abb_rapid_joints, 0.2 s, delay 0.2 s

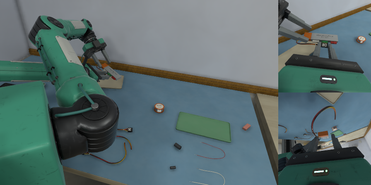R joints 106 -10 127 52 18 101 134, 642 -436 178, -64 -30 -71, 32 -94 11, 46. L joints 92 -17 -105 72 -143 23 50, 565 -415 154, 37 -83 -41, -92 -28 -26, 25. Torso joints 579. Camera -286 -185 657, 74 -37 -57, -42 -91 4
T_ROB_R: MoveAbsJ [105.9,-9.8,127.4,51.6,18.3,100.6,133.7], vmax, fine, tool0;
T_ROB_R: g_MoveTo 46.4;
T_ROB_L: MoveAbsJ [92.5,-16.5,-104.8,72.2,-142.7,22.8,50.5], vmax, fine, tool0;
T_ROB_L: g_MoveTo 25.4;
Set_torso [578.7];

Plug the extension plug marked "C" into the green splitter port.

T_ROB_R: MoveAbsJ [104.0,-9.5,127.3,51.1,19.4,99.4,134.4], vmax, fine, tool0;
T_ROB_L: MoveAbsJ [92.4,-16.5,-104.7,72.2,-142.9,22.8,50.5], vmax, fine, tool0;
T_ROB_L: g_MoveTo 0.0;
